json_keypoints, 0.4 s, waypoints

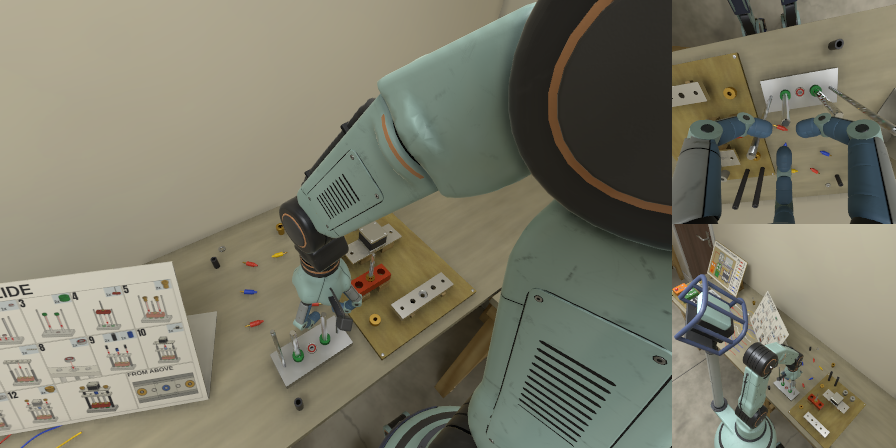R 286 32 149, 0 0 -100, 64 77 0, 30, tips 0 -23 133, 20 12 133, -20 11 133. Base. Camera 38 167 697, 56 -37 -74, -55 -84 0
{"arm": {"points": [286.4, 32.8, 268.8, 270.4, 13.2, 148.9, 302.0, 51.3, 148.7], "thumb": [0.0, -22.7, 132.6], "index": [19.9, 11.5, 132.8], "middle": [-19.6, 11.5, 132.8]}, "base": [0.0, 0.0, 0.000]}

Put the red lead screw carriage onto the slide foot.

{"arm": {"points": [306.7, -28.0, 308.8, 290.5, -47.5, 188.9, 321.9, -9.7, 188.6], "thumb": [0.0, -22.6, 132.7], "index": [18.8, 10.6, 131.8], "middle": [-19.5, 11.5, 132.9]}, "base": [0.1, -0.3, 0.000]}
